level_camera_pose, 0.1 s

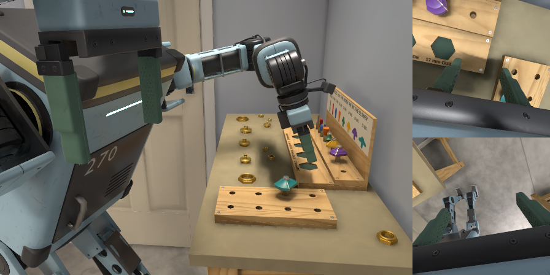R -89 95 305, 0 100 -1, -38 -1 -92, 110. L 237 301 723, 31 95 -4, -13 0 -99, 64. Base. Camera 396, -1 33 94, 100 4 0
R478524326500600499462499408110 L559575431531595496487500401064 B500500500

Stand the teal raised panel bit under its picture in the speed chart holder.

L549575421531595496487500401064
